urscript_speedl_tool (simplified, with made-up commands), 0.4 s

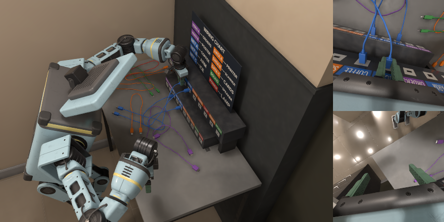R -66 1148 689, 0 100 1, -10 -1 99, 110. L 97 1231 1358, 10 99 4, -38 0 92, 15. Base. Camera 1388, 1 74 68, 100 -1 0

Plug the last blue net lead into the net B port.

right: speedl(in_tool([0.000, 0.000, 0.000, 0.00, 0.00, 0.00]), a=5)
right: rq_move(0)
left: speedl(in_tool([0.000, 0.000, -0.002, 0.00, 0.01, 0.00]), a=5)
left: rq_move(188)
set_base([-0.001, 0.000, 0.001])
